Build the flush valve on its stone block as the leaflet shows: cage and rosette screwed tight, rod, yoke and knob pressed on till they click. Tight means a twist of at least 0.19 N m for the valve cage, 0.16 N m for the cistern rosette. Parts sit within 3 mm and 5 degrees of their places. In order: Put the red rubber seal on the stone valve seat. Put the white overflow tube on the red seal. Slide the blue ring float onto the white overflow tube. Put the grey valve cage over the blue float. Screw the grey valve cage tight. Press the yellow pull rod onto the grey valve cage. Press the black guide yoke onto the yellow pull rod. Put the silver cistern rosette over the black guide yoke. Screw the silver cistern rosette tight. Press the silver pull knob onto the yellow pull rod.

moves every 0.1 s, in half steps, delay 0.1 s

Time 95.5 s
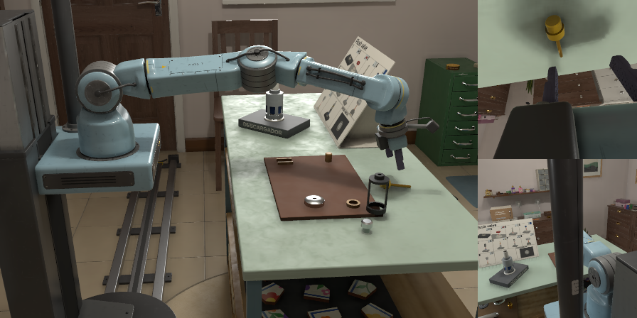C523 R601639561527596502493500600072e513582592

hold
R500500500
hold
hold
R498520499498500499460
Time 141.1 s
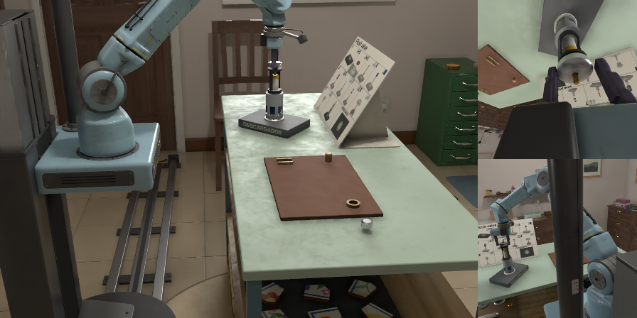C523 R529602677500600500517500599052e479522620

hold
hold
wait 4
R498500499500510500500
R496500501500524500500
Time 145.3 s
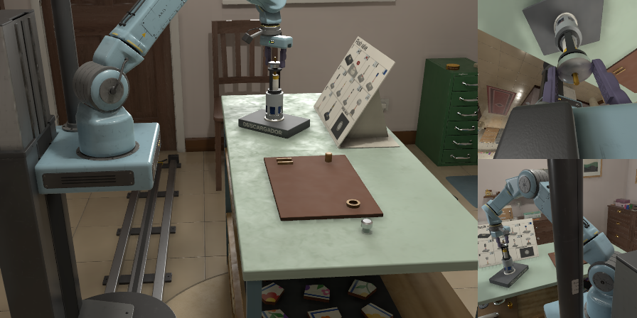C523 R527602688500600500566500425047e468523638

R504502501500518500500e494504513
hold
hold
hold
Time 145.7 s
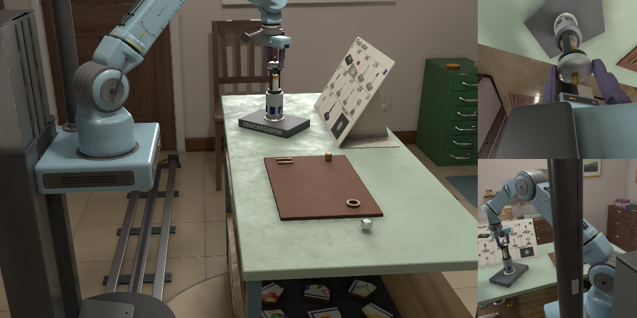C523 R527602688500600500557500418047e468523640

hold
R502500501500516500500
R505500504500534500500
R511500504499558502500
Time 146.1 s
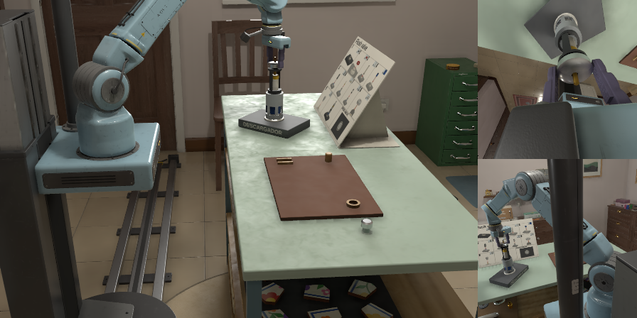C523 R528602688500600500547500412047e467524641

R515502505499576502500
R516502501498584499500
R517502499498588499500
R516502495500586500500
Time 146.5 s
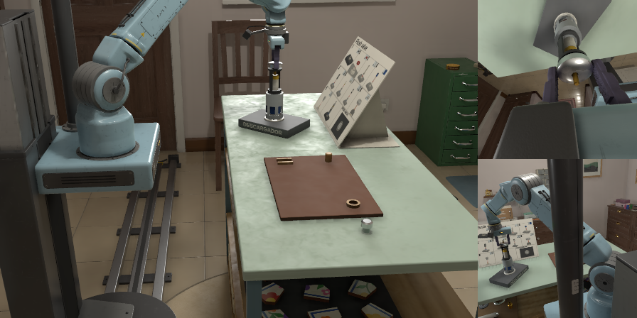C523 R531602689500600500487500401048e467527645

R514502494500580500500
R511502493500564500500
R508502494500544500500
R503502497500522500500
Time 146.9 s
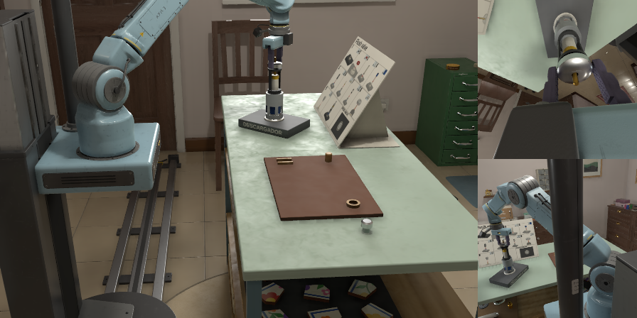C523 R534602688500600501441500419047e466528648

hold
hold
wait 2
R500500500500500500510
R500500500500500500507
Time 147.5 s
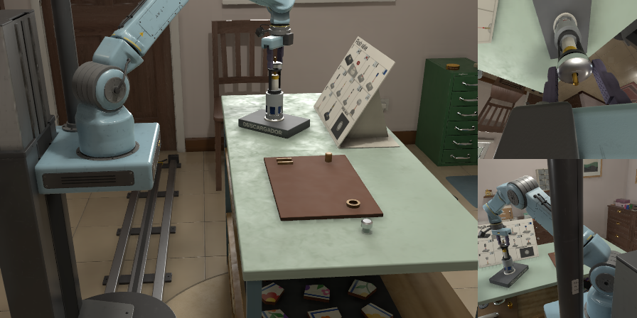C523 R534602688500600500440500420049e466529648

hold
hold
R500500500
R501500503
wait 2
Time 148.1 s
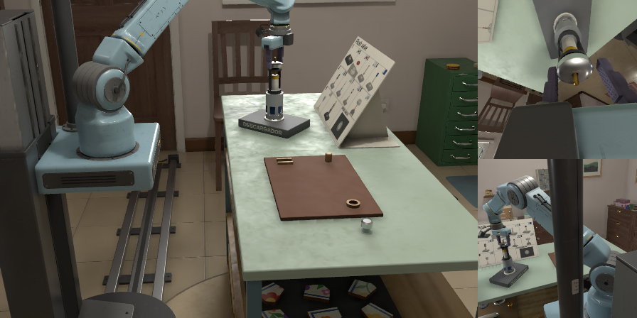C523 R534602688500600500440500420054e466529648

hold
hold
hold
hold
R502500501
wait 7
R498500499
hold
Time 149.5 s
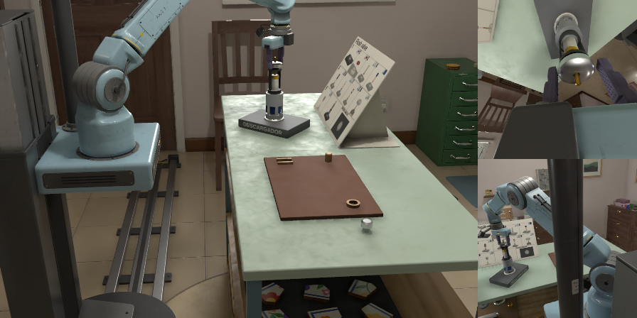C523 R534602688500600500440500420054e466529648

hold
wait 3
R501500498
hold
hold
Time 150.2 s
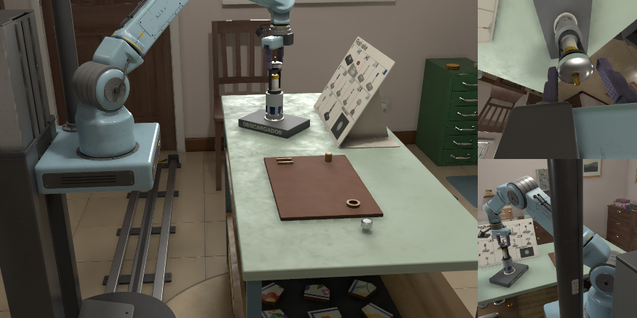C523 R534602688500600500440500420054e466529648

hold
hold
hold
hold
hold
R498500499
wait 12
R499500497
hold
hold
hold
hold
hold
hold
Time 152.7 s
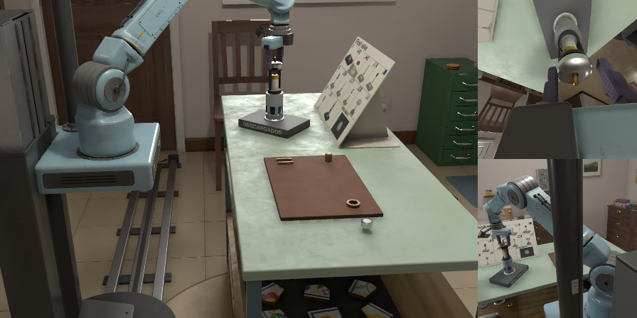C523 R534602688500600501440500420054e466528648

hold
R500500500
hold
hold
hold
R501500498500500500492
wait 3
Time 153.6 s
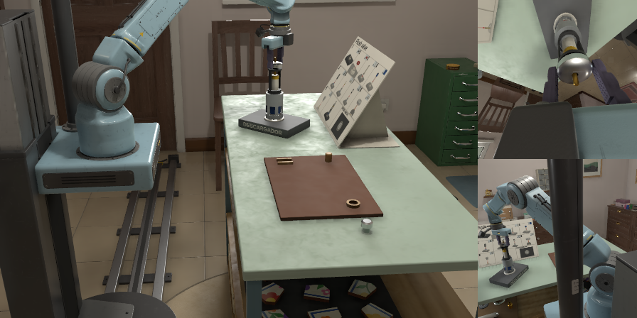C523 R534602688500600501440501420047e466528648

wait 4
R501500498499512502500
R504500495499528502500
R507500492500548500500
R508500488498564499500
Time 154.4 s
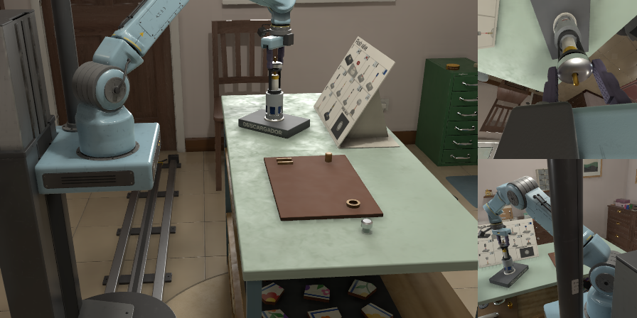C523 R535602687500600501429500429047e466529649

R509502486498574499500
R507502483500580500500
R503502482500580500500
R501502484500580500500
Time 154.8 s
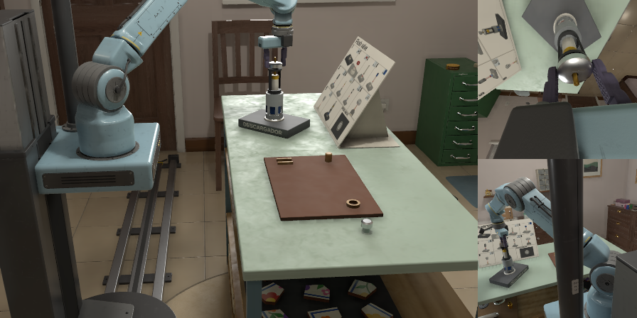C523 R536602684500600501401500485048e464530652

R498502485498574499500
R496502486498568499500
R497502489500552500500
R498502493500534500500
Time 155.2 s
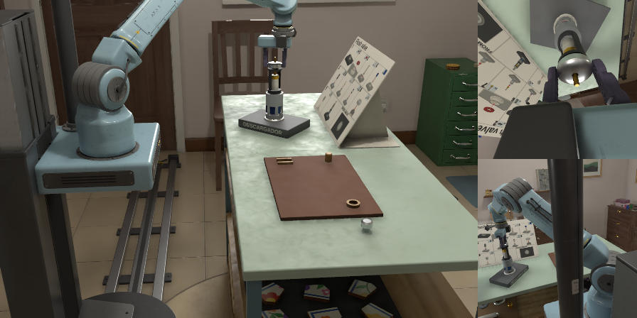C523 R536602681500600500405500531048e461530654

R499500496500518500500
hold
R500500500
hold
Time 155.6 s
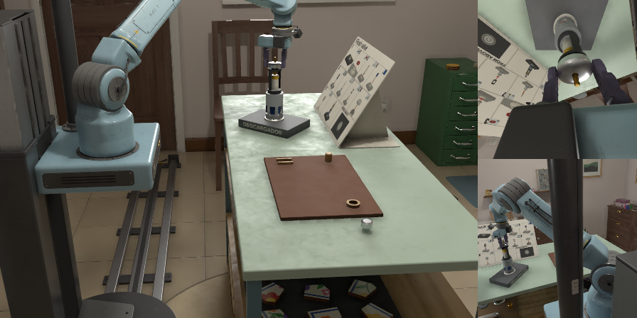C523 R536602680500600501409500542048e461530655

hold
R500500500500500500506
hold
hold
hold
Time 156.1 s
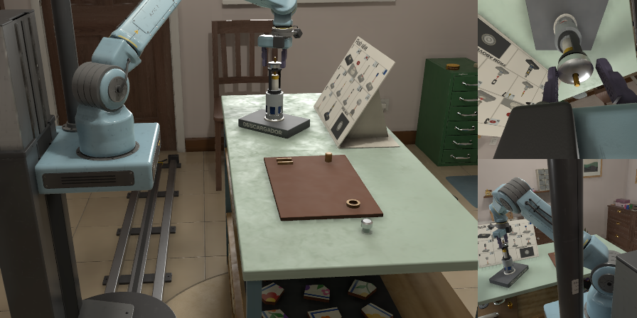C523 R536602680500600501409500542054e461530655

R501500503500486500500
R506500506500464500500
R509500511500436500500
R507500519500410500500
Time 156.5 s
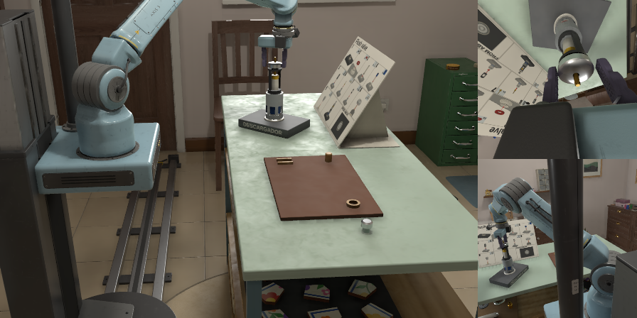C523 R537602682500600500402500517054e463531653

R501500525500392500500
R494500525500390500500
R488500524502386501500
R485498521502388501500
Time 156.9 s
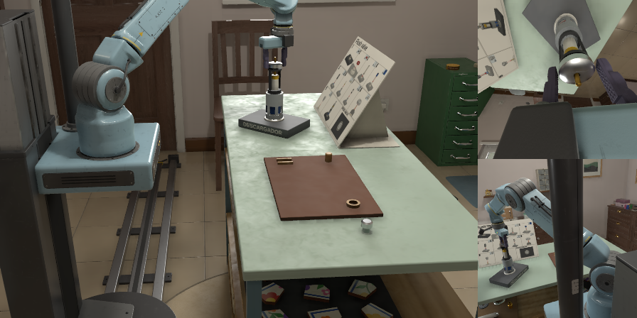C523 R536602687500600500420500439054e466530649

R482500517500390500500
R477500514500390500500
R474500509500388500500
R474498502500386500500
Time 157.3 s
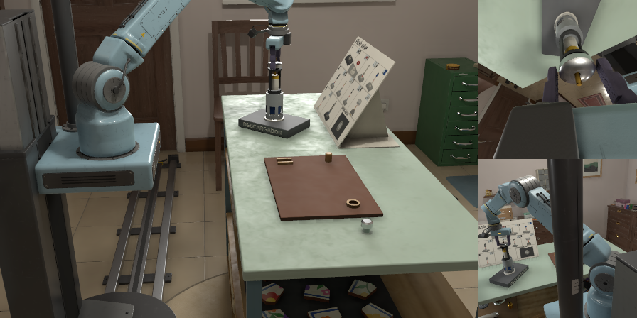C523 R531602690500600500492500400054e468527645

R474498496500388500500
R476500490502390501500
R479500487502388501500e500480473
R483500482500388500500
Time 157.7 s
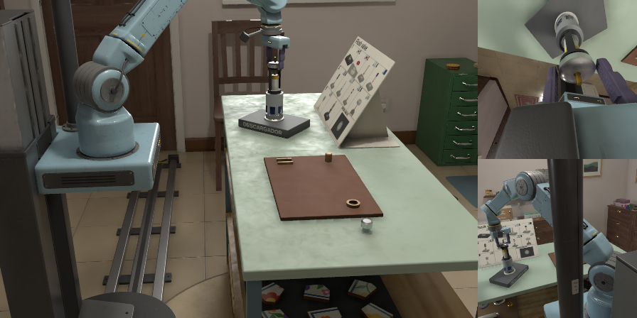C523 R526602688499600500569501427054e468523639

R483500480501386498500
R489498476500388500500
R496498474500390500500
R501500475502390501500
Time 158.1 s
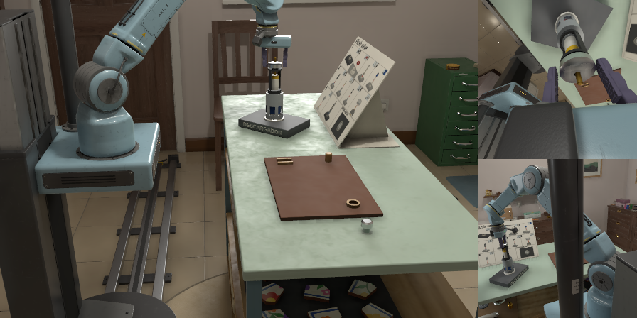C523 R524602683500600499600500503054e470519631

R505500476502394501500
R511500478500396500500
R515500479500396500500
R518500483500396500500
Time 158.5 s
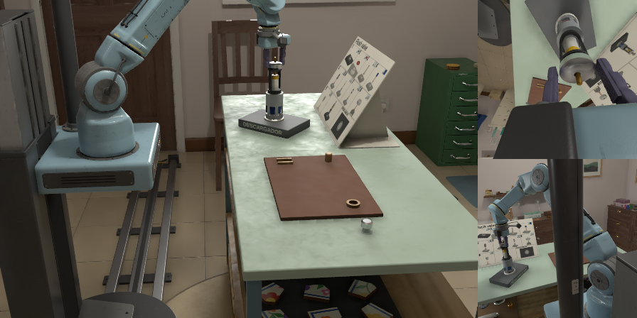C523 R526602678500600500568500574054e475519623

R519500487502402501500
R517500493502420501500
R513500498500446500500
R505500504500484500500
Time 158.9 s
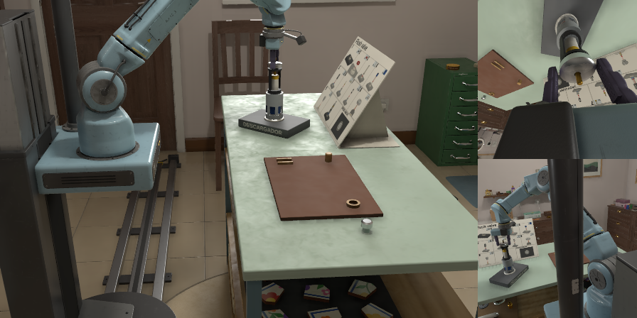C523 R529602676500600500515500599054e479522619

R498500508500514500500
R496500505500516500500
hold
hold
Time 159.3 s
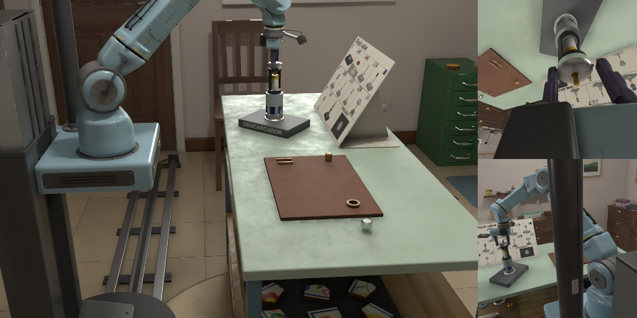C523 R529602677500600500521500598054e479522620

R500500500500502500493
hold
hold
hold
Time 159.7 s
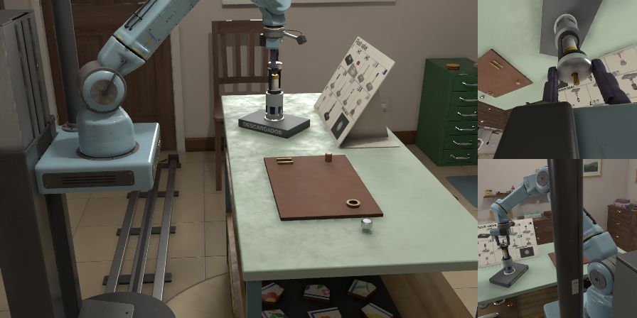C523 R529602677500600500522500597047e479522620

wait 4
R497500501500516500500
R493500502500536500500
R488500505500558500500
R487500508500572500500
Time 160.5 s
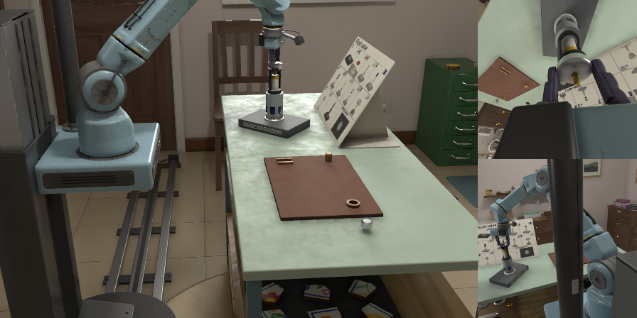C523 R527602678500600500546500589047e477521621

R489500507500564500500
R494500506500544500500
R497500503498522499500
hold
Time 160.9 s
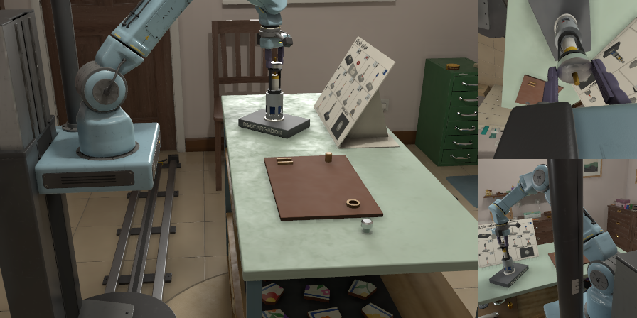C523 R526602679500600500574500568047e475520624

hold
R500500500500500500500
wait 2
R499500502500512500500
R497500503500524500500
R496500507500540500500
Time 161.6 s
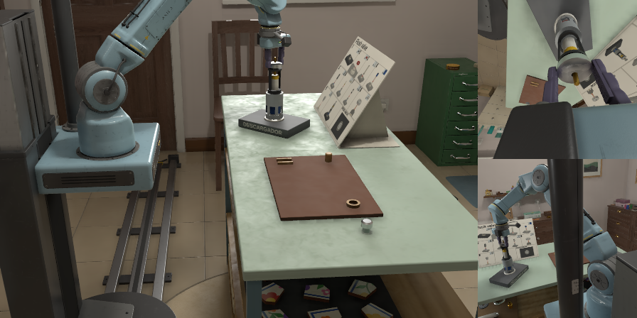C523 R526602680500600500578500563047e474520625

R495500509500554500500
R495500511500562500500
R496502511500558500500
R498502508500544500500
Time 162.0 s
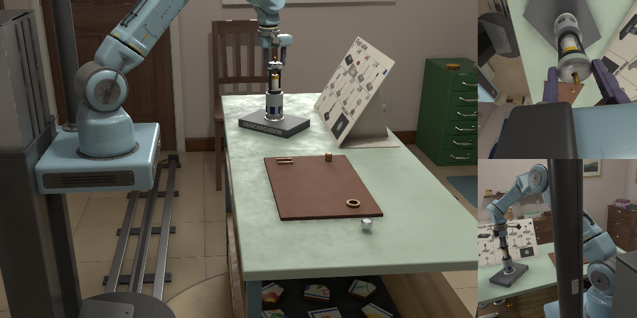C523 R525602682500600500596500528047e472519628

R498500506500530500500
R499500502500516500500
hold
R500500500
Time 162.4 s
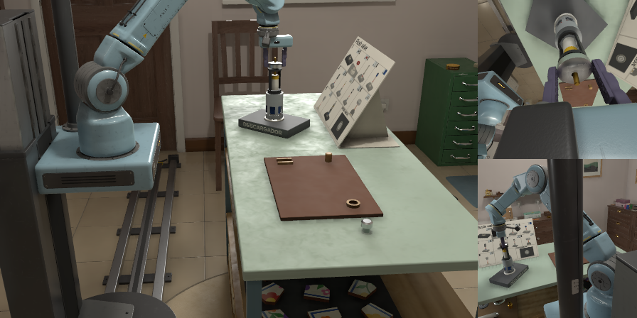C523 R524602683500600500600500509047e471519630

hold
hold
R499500502500512500500
R500500506500528500500
R501502511499548502500
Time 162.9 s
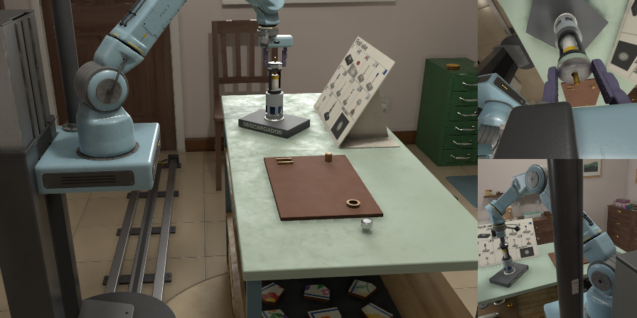C523 R524602683500600500600500499047e471520631

R502502513499564502500
R504502514500574500500
R506502514498576499500
R508502513500576500500
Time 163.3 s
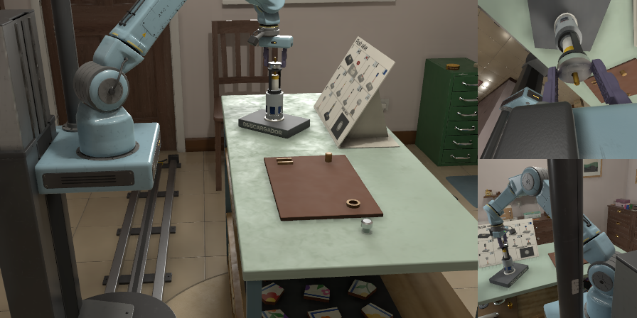C523 R526602687500600500583500443047e469521636

R510502509500570500500
R508500507499552502500
R507500504499536502500
R504500501500518500500
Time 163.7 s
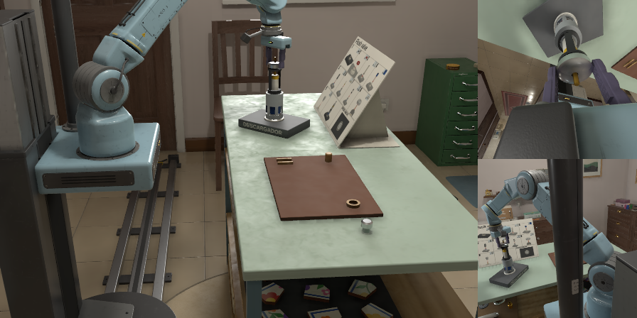C523 R527602688499600500559500419047e468523639

hold
hold
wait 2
R504502501500516500500
R507502504500534500500
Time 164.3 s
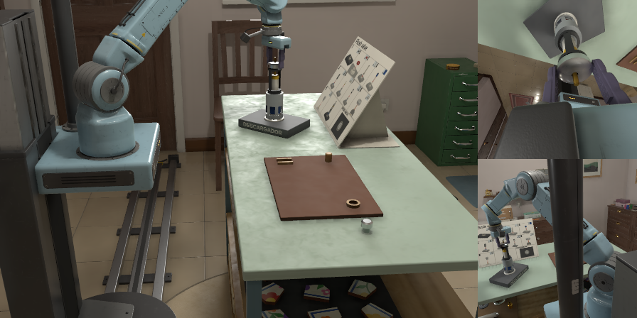C523 R527602688500600500556500417047e468523640

R511502505500558500500
R515502505500576500500
R518502502500584500500
R519502500498588499500
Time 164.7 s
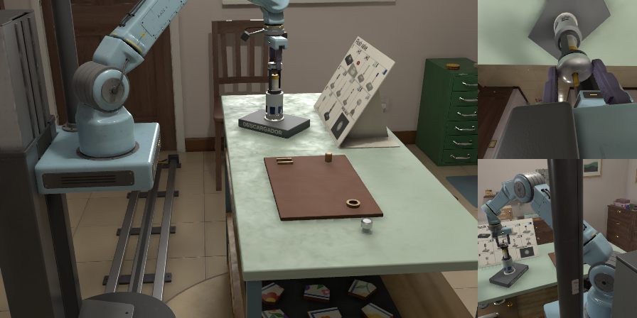C523 R530602689500600500513500401047e468526643

R518502497498588499500
R516502495500582500500
R513502493502562501500
R508502494500544500500
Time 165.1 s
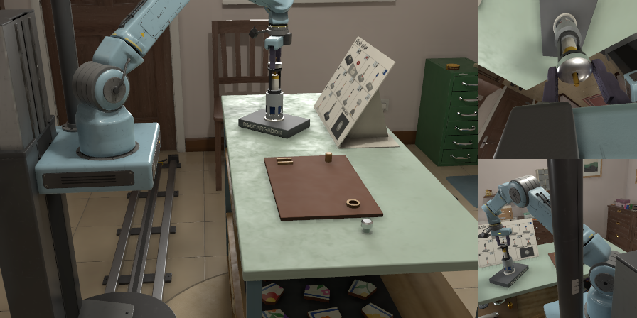C523 R533602688500600500453500412048e467528647

R503502497500522500500
R501500498500506500500
hold
R500500500500500500500
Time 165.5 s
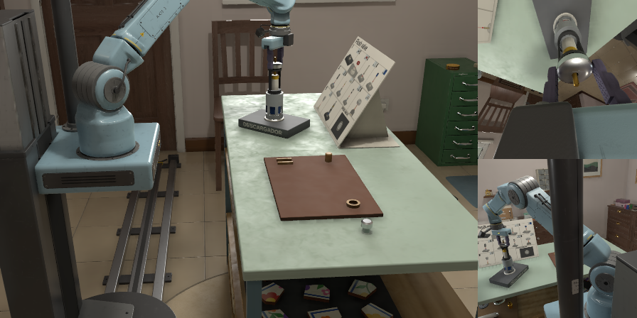C523 R534602688500600500440500420047e467529647

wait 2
R503500499500512500500
R506500495500528500500
R507500492500548500500
R507500490500564500500
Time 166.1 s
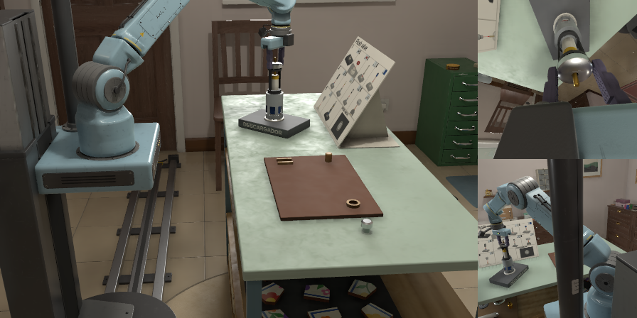C523 R535602687500600501421500438047e466529648

R508502488498574499500e488508519
R507502485498580499500e487508521
R505502485500580500500e486506517
R501502484500578500500
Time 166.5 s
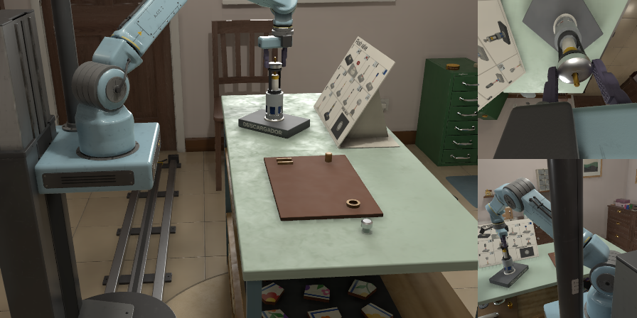C523 R536602684500600500401500485048e464530652

R498502485500576500500
R498502487500570500500
R497502489500552500500
R498500493500534500500
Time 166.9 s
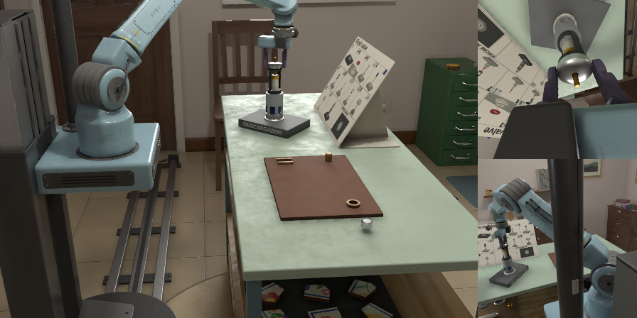C523 R536602681500600501406500534048e461531655

R499500497500518500500
hold
hold
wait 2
R500500500500500500507
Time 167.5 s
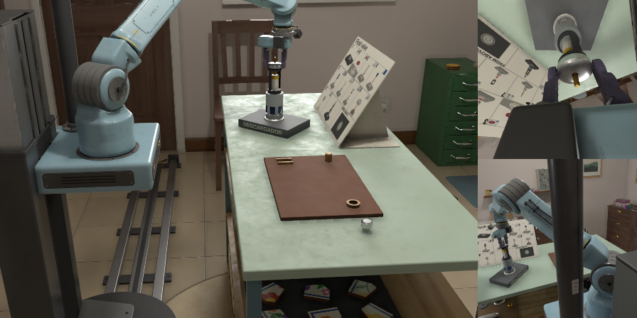C523 R536602680500600501409500542048e461531655

hold
hold
hold
R503500503500488500500
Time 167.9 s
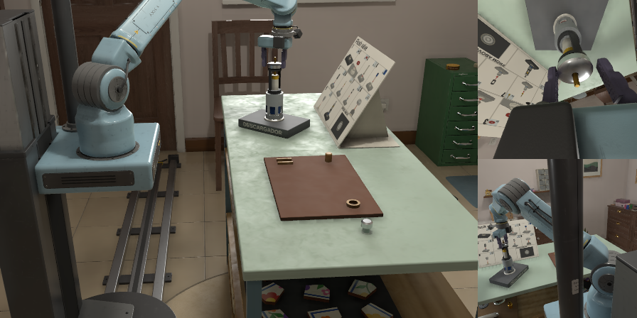C523 R536602680500600501409500542055e461531655

R507500504500466500500
R509502511500438500500
R507500519500412500500
R501500523500398500500
